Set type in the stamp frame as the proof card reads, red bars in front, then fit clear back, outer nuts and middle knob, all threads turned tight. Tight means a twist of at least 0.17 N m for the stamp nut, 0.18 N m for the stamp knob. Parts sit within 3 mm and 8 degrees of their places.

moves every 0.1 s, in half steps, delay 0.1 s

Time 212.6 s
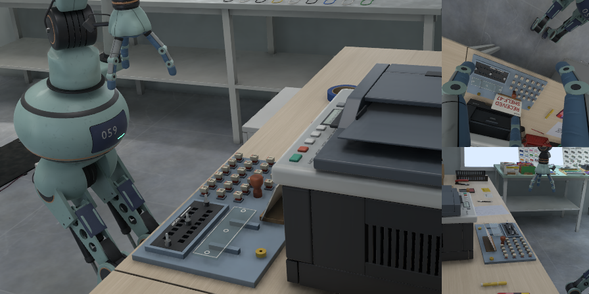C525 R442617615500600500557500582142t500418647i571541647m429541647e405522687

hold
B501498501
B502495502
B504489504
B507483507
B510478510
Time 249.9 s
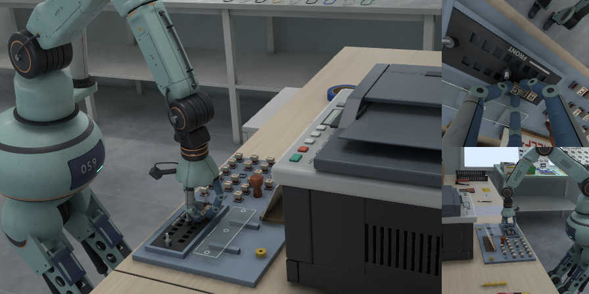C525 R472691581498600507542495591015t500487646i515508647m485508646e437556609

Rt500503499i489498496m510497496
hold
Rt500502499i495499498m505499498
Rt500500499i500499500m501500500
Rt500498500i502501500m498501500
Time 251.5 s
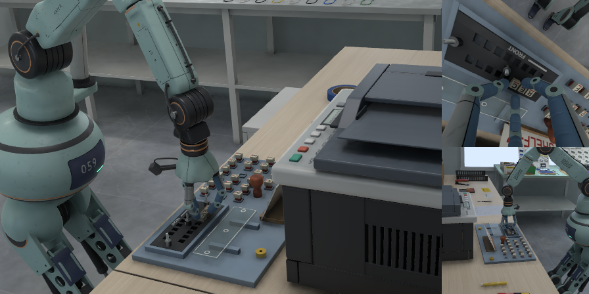C525 R472688581498600506542495591027t500479647i519510647m481511647e436554610

R516470569
R521486592498500499500
R524500605
R524504608498502499500
R523504607498502499500
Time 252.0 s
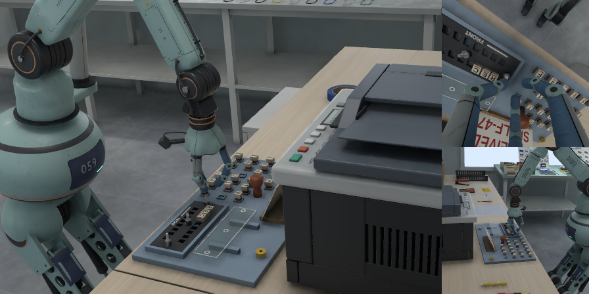C525 R477683604499600505542496591027t500479647i519510647m481511647e437547622

R524504608497500498500
R525506606
R524508605498502499500
R520510591
R517514572
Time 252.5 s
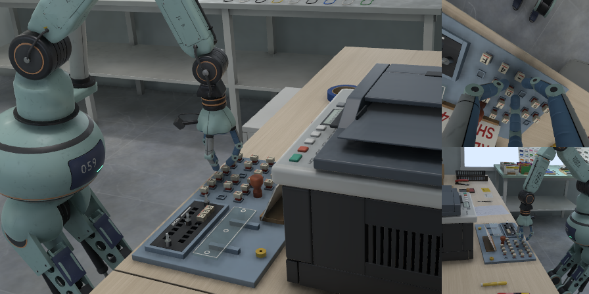C525 R483685632500600501543499590027t500479647i519510647m481511647e442545637

R511518545501500498500
R504518521
R502512505
R500504500
hold
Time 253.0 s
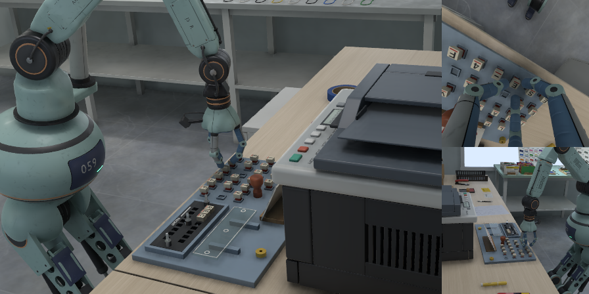C525 R485688641500600502543498590027t500479647i519510647m481511647e446548643

hold
hold
hold
R501512498
R501522498
R500522500
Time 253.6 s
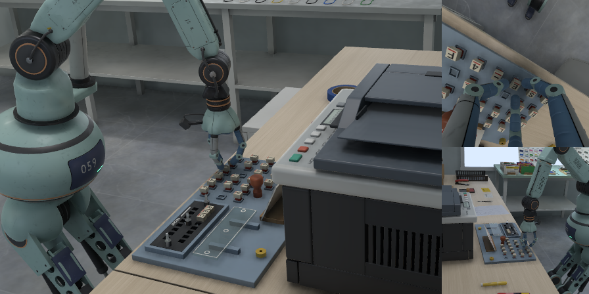C525 R485690641500600502543498590027t500479647i519510647m481511647e446549642

R500516500
R500508500
hold
hold
Rt500505500i494498500m504498500
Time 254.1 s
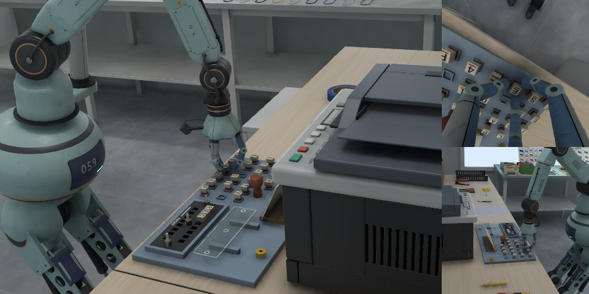C525 R485693641500600502543498590027t500479647i519510647m481511647e448551642

hold
Rt500505500i494497500m504498500
Rt500505500i499499499m501500500
Rt500505500
Rt500501499i496498498m503499499
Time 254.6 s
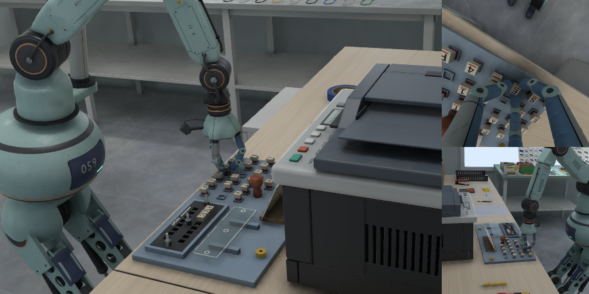C525 R485693641500600502543498590018t500485647i515509647m483509647e448551642

Rt500503498i491495497m508495497
Rt500505497i488494495m511493495
Ri490495495
Rm510496495
Ri490497496
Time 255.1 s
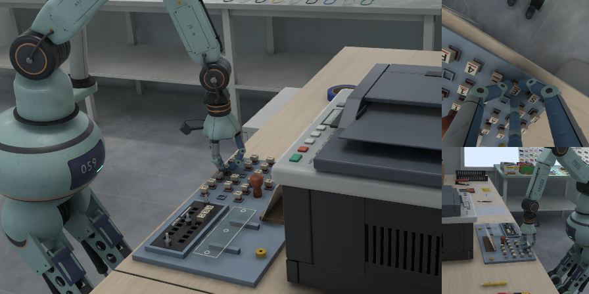C525 R485693641500600502543498590015t500486646i513507647m484508647e448551642

hold
hold
R500486500
R498470495
R493466471
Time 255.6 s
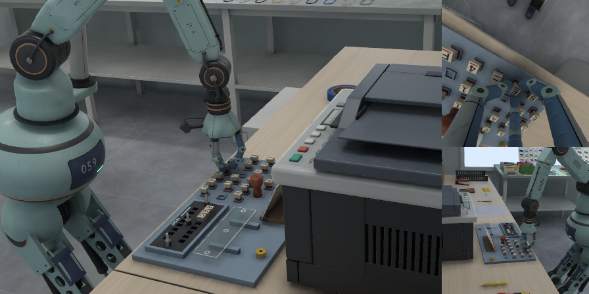C525 R485691641500600502543498590015t500486646i514507647m484508647e448550642

R486468444
R481474420
R475482406
R475486401
R476486399500500500500
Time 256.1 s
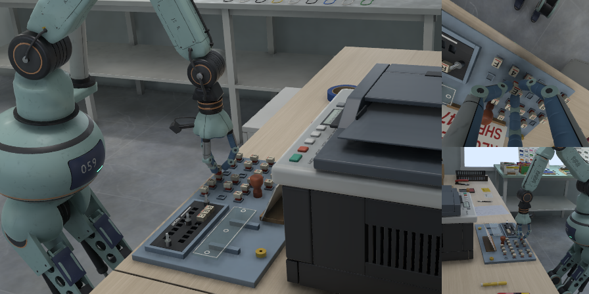C525 R480684621501600502543498590015t500486646i514507647m484508647e441545634

R475488398502500501500
R473488397
R475488401500500500500
R475490401
R474500403m511498496
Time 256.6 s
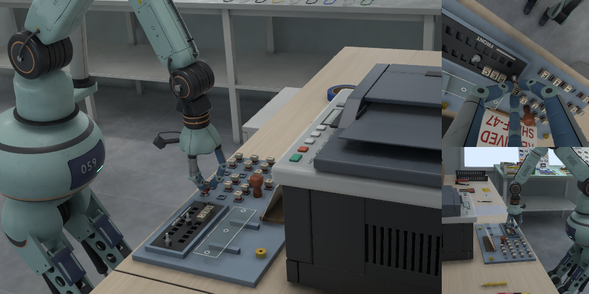C525 R474680594501600504543496590014t500488645i514507647m484507646e434545621

R478514409i489497495
R485532437500500500500
R492544466
R498536487t500502499
R499520497
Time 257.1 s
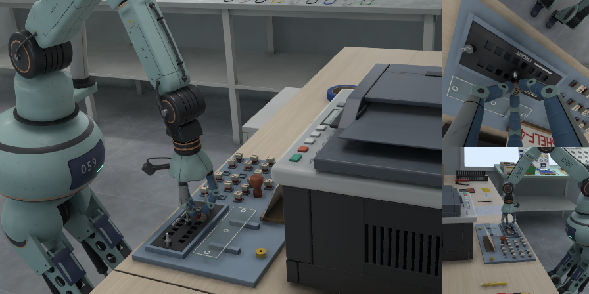C525 R469687577501600504543496590014t500488645i514507647m484508646e433552609

R499510502i489498495m511498496
hold
hold
hold
Rm511499495
hold
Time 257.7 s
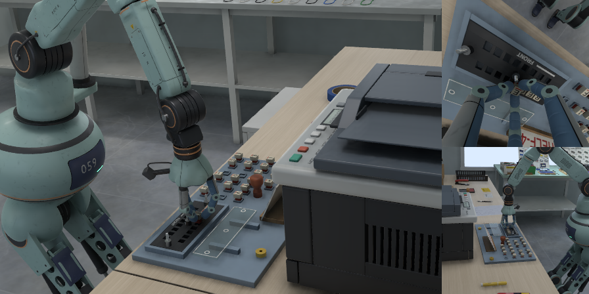C525 R469689577501600504543496590014t500488645i513507647m484508647e434554608

hold
R499500497504500497500t500501499
R498502495507500495500
R498504495510500494500
R499506497
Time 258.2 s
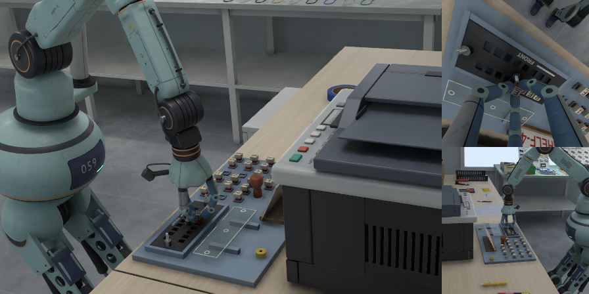C525 R469689576503600506543493590014t500488645i514507647m485508646e434554607

R500508500t500501500
R499510502i488498495m511499496
R500508500
hold
hold
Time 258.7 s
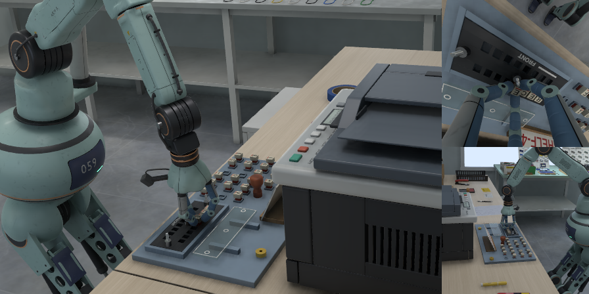C525 R469691576504600509543490590014t500488645i514507647m485508646e434556605

hold
Ri494499498m506499498
Rt500501500i499500500m501500500
Rt500498500i502501500m498501500
Rt500495500i503502500m497502500
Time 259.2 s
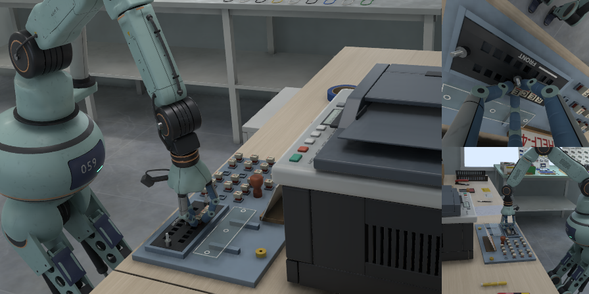C525 R469691576504600509543490590015t500488646i514508647m484508647e434556605

Rt500492500i505503499m496503499
Rt500494501i504503499m496503500
Rt500496501i502502499m500501500
hold
R500498500
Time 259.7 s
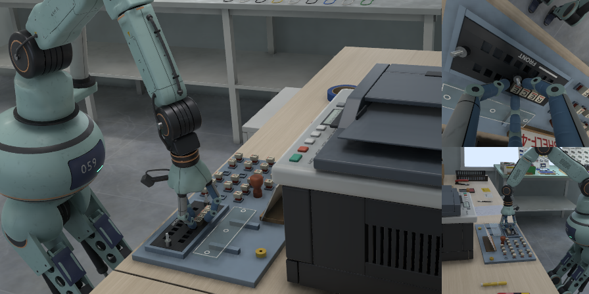C525 R469691576504600509543490590028t500480646i519511646m480511646e434556605

R500496500t500499500
R499488502
R499476502
R508466514500504500500
R523458533500508500500
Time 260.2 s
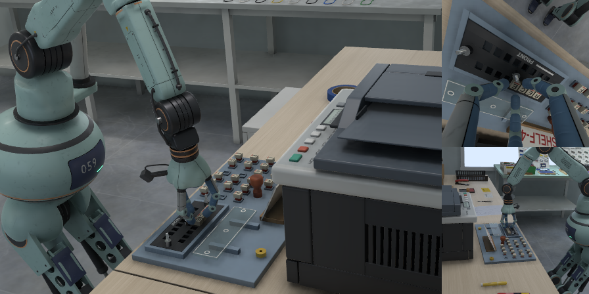C525 R469688576504600509544490589028t500479646i519511646m481511646e433554606

R537466557503516499500
R548482578506528501500
R553494585508534502500
R552498582508536502500
R551498577507536499500
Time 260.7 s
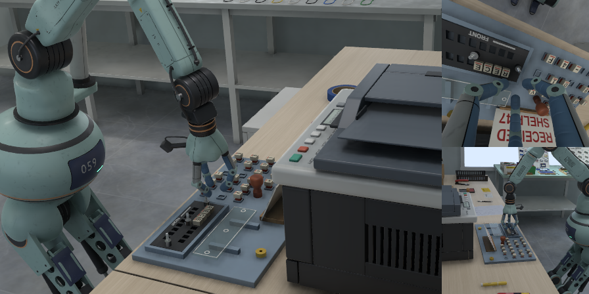C525 R481682595505599512563488577028t500479646i519511646m481511646e435549616

R549498576507536499500
R547500575508536502500
R547500572508536502500
R547500572508536502500
R547498575509536505500
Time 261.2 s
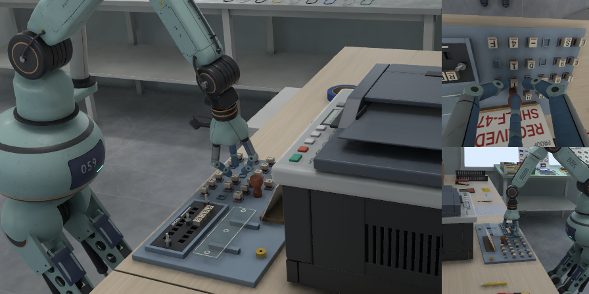C525 R494681616508598515585485550028t500479646i519511646m481511646e441549626

R549500576509536505500
R552500580507538504500
R552502582507536504500
R554506583507532504500
R547516572507526504500
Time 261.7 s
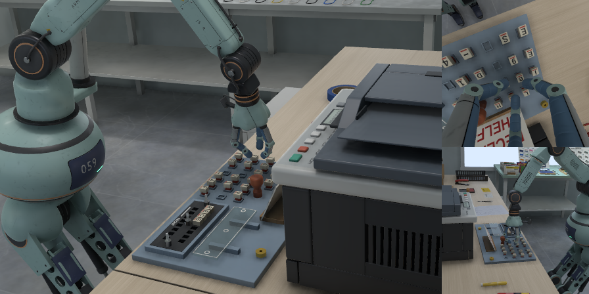C525 R508682638509598519598487518028t500479646i519511646m481511646e448552636

R533530551505518503500
R518532529
R507524513
R501514503
hold
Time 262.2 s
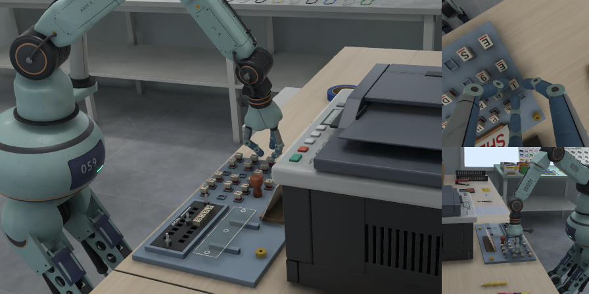C525 R514688648509597520599489507028t500479646i519511646m481511646e454559641

hold
hold
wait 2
R501510498499502497500
R501518498
R501518498
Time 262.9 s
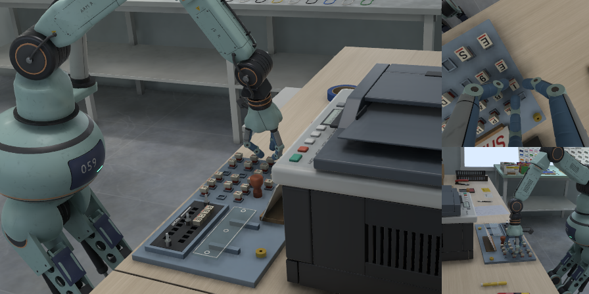C525 R514689647510597520599488506028t500479646i519511646m481511646e455559641

R500514500
hold
R500502500
hold
hold
Rt500505500i497498500m504498500
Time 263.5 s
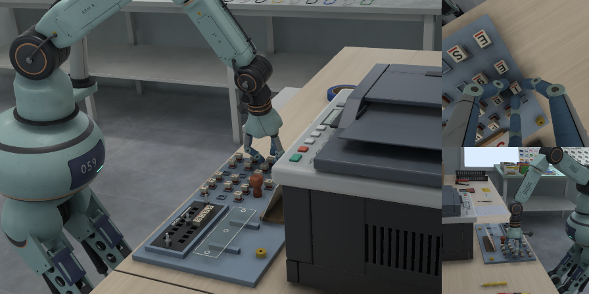C525 R514692647511597520599488506028t500479646i519511646m481511646e456561640

hold
Rt500505500i497498500m504498500
Ri496498500m504497500
Rt500499500m499500500
Ri496498501
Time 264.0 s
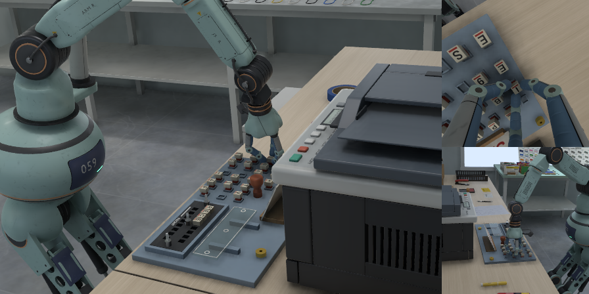C525 R514692647511597520599488506019t500483647i515509646m485509647e456561640

Rt500502499i499500500m502498499
Rt500506498i496497497m507495497
Rt500506498i495497497m508495497
Ri495497497
hold
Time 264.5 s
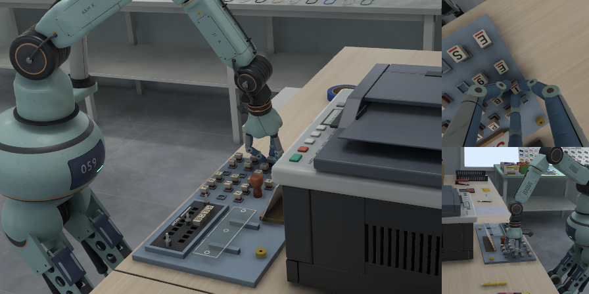C525 R514692647511597520599488506017t500484647i514508646m485509647e456561640

hold
R500486500t500505498
R497470496
R487458481
R477454464
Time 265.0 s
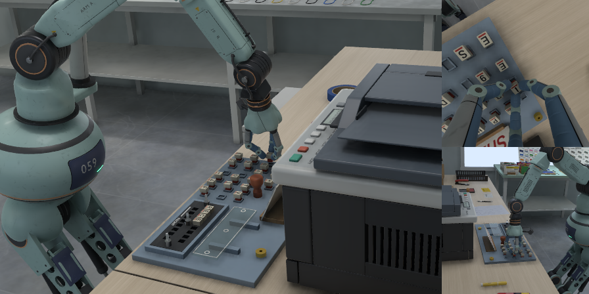C525 R514688647511597520599488506017t500484647i514507646m485509647e454559640

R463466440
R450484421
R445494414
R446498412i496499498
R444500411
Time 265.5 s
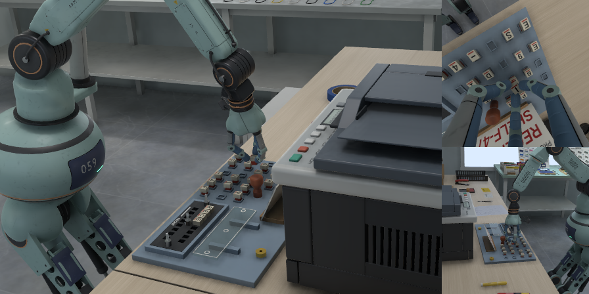C525 R502682628511597520599487506017t500484647i514507646m485509647e446551632

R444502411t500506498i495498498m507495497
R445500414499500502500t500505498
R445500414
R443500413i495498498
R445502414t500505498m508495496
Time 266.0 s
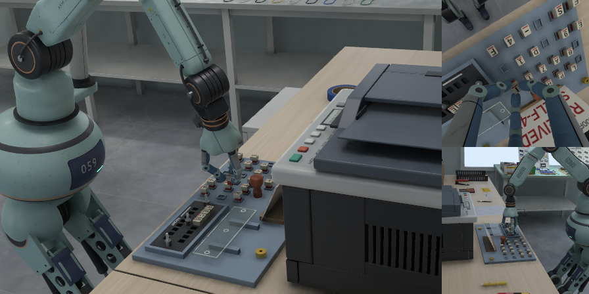C525 R487682603511597520599488506017t500484647i514508646m485509647e439550620

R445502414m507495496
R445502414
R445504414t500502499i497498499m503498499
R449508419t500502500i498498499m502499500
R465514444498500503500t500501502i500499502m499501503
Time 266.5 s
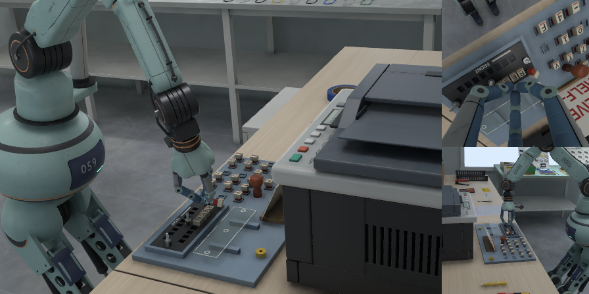C525 R472683580511597520599488506004t500489645i509506644m492505643e431551607

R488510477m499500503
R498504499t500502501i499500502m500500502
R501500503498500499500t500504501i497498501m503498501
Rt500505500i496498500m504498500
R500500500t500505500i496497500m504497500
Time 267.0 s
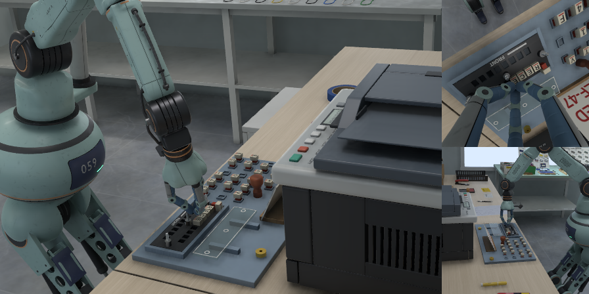C525 R469684575510598519599489506001t500492647i508505647m492504647e430554603

R502498501t500502499i498499499m502499499
R503494504500496500500t500496499i503501499m497501499
R506490506501488503500t500488499i509505499m491505499
R510490510503476504500t500485499i512507499m488507499
R515492513505462507500i510506500
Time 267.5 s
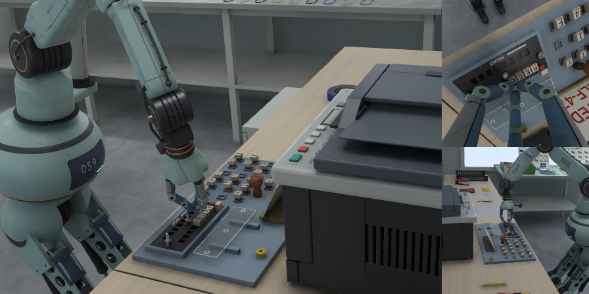C525 R470683576508598520599490512012t500485647i512507646m488507647e430553604

R517496514507450508500
R518496517507444508500
R516496516509442508500
R516498516511442509500
R517498514512442507500
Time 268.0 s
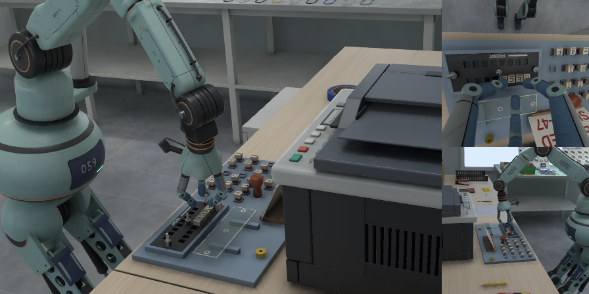C525 R474681580489596526582493557030t500477646i520511647m481511646e436558605

R517498514512442507500
R516498516515442506500
R516498516516442504500
R518500517516444504500
R518500517516444504500
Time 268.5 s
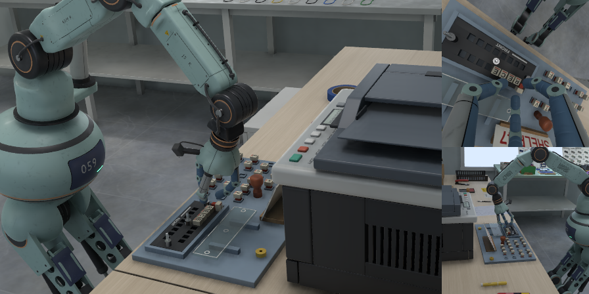C525 R478680584469591527540487591030t500477646i520512647m480511646e444566607

R518500517519444504500
R518500517520446502500
R516504516515456502500
R513508514511470501500
R507510508507484499500
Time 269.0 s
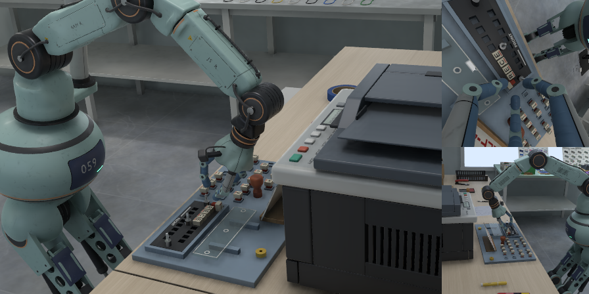C525 R482681589455586522495473596030t500477646i520512647m480511646e451574611

R501512503
hold
hold
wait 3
R500502500
R500504500498504499500
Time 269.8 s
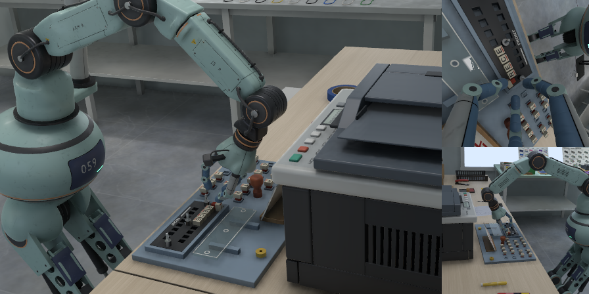C525 R482683590454586522491470595030t500477646i520512647m480511646e452576611

R499508502498506499500
R496510503500504500500
R496510503
R496510503500502500500
R496512503500504500500
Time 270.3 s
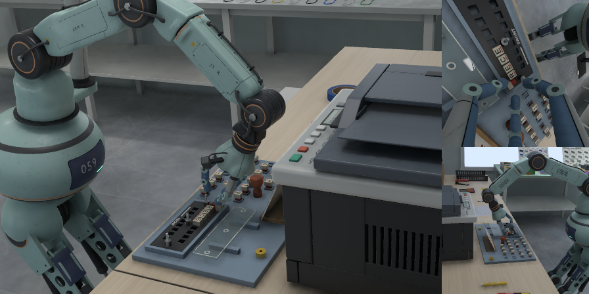C525 R482685590455586523494471595030t500477646i520512647m480511646e452576611

R497512501
R497510501
R497510501
R496512503
R497512501
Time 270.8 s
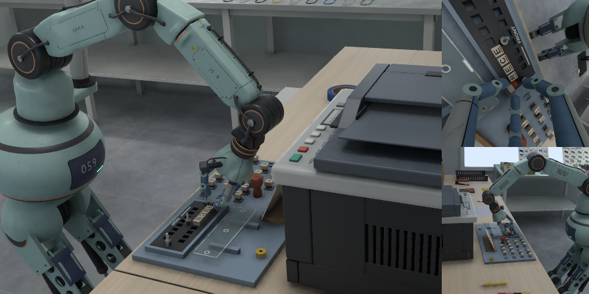C525 R481688590455586524496471596030t500477646i520512647m480511646e452578610

R499510502
R499508502
hold
hold
hold
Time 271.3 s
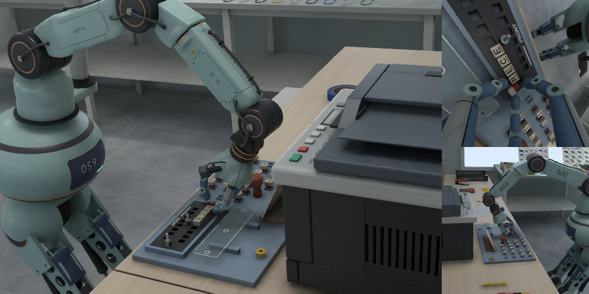C525 R480690591455586524495471596030t500477646i520512647m480511646e453579610

Rt500504500i496497500m504498500
hold
Rt500504500i496497500m504498500
Rt500504500i495498500m504498500
Rt500504500i495498500m504498500
Rt500504500i495498500m504497500
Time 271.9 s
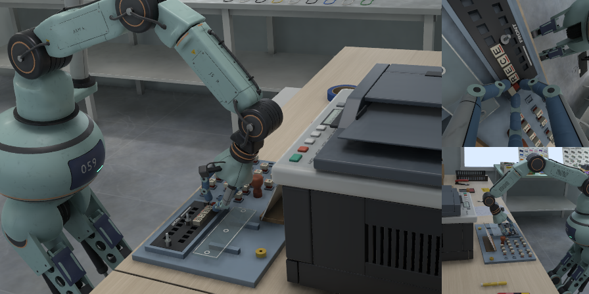C525 R481690591455586524495471596018t500482646i514508647m485509647e453579610

Rt500499500i495497500m499500500
Ri495497500
Ri495497500
Ri495497500
Rt500502500i498499499m502498499
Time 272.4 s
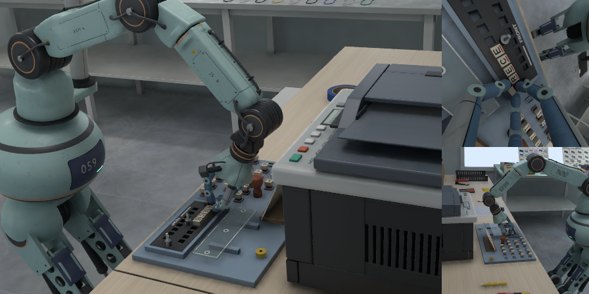C525 R481690591455586524495471596014t500482647i507504647m485509647e453579610

Rt500505498i495497496m507496497
Rt500505498i495497496m507496497
Ri497498498m505496498
hold
Rt500504499m505495498
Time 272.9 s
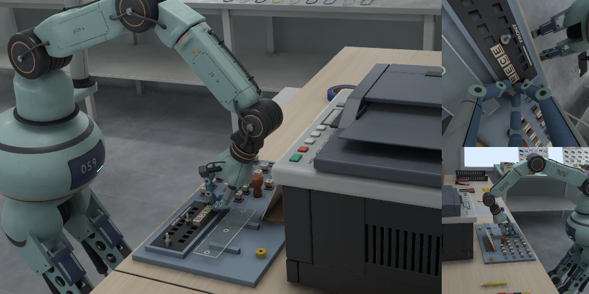C525 R481690591455586524495471596009t500483646i504503645m487509646e453579610

hold
Rt500505498
hold
R500496500
R500488500
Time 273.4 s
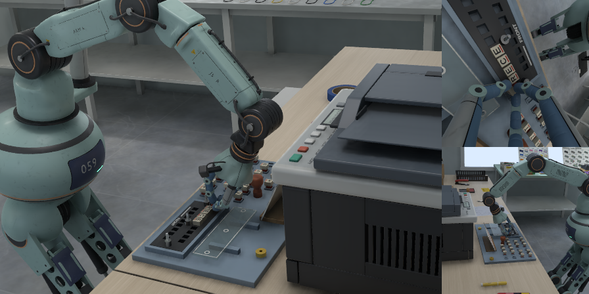C525 R481690591455586524495471596009t500484646i505503645m487509647e453579610

R500482500
R500478500
R500480500
R500484500
R500488500m504494497
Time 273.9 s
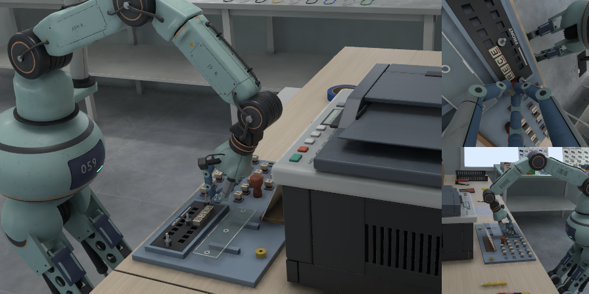C525 R481685591455586524495471596009t500484646i505503645m487509647e452575611

hold
hold
hold
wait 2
R503498490497504501500
R505498480492510502500
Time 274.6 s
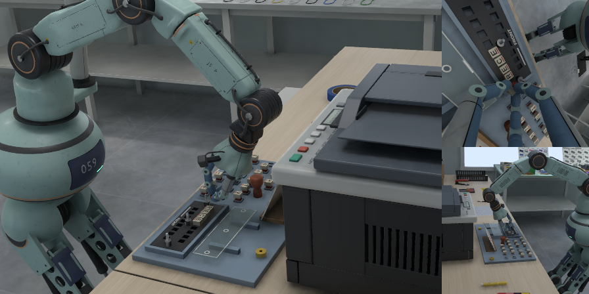C525 R481684591455586524495471596009t500484646i504503645m487508647e451575611

R509500468484520507500
R512502458476530510500
R513504452468538507500i498499500
R512504450462544506500
R513504452459546504500i498499499m505494496
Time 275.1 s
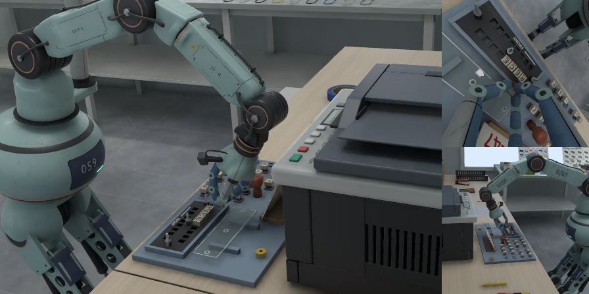C525 R483684581455587519519489598009t500484646i504503646m487508647e452579608

R514506455458546502500m506493496
R513506457457544499500t500506497i497498498
R511504456454544497500i498499499
R513504457451542493500t500505498m505494497
R512504458450538490500t500506497m506493496
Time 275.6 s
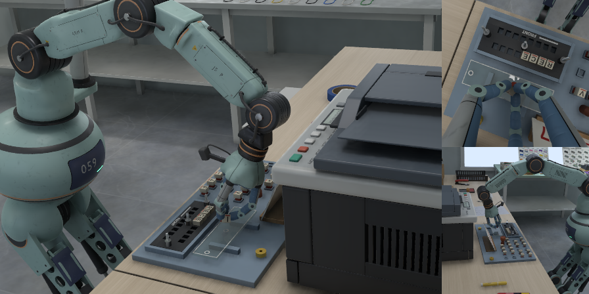C525 R487686568459591502558525578008t500484646i504502646m487508646e452581608

R512504458451536486500i497498498
R512504458450534483500t500507497m507492496
R513506457448532482500
R514506455446530481500
R513508452447526480500
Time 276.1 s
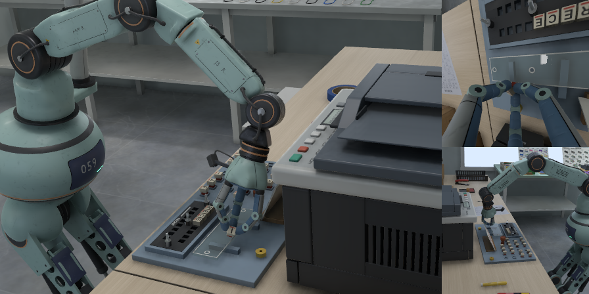C525 R490687556467590472583542536008t500484646i504502645m487508646e452578610

R514510451447524477500
R514516455454518479500
R511520465467510486500
R505518480481506494500
R501516494492502498500
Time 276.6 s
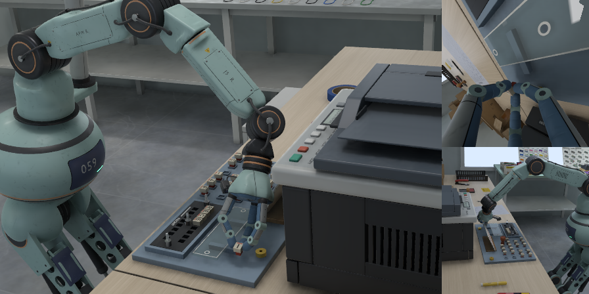C525 R494690543473577442594534502008t500483646i504502645m487508646e455583611

R500508500t500506498i498499499m506493496
Rt500505498i499500500m504494497
hold
hold
Ri499499499m505494497
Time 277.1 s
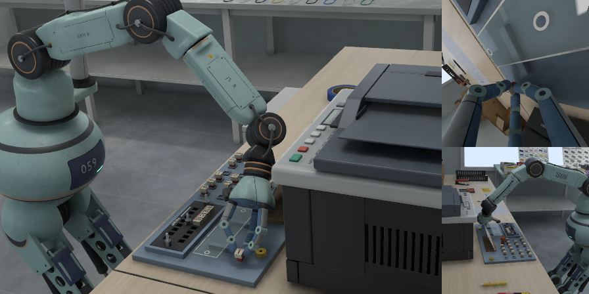C525 R494692542474575440594533500009t500483646i504503646m487508646e456585611

hold
hold
R498502499499500497500
R497506501499500490500
R496508503497502489500
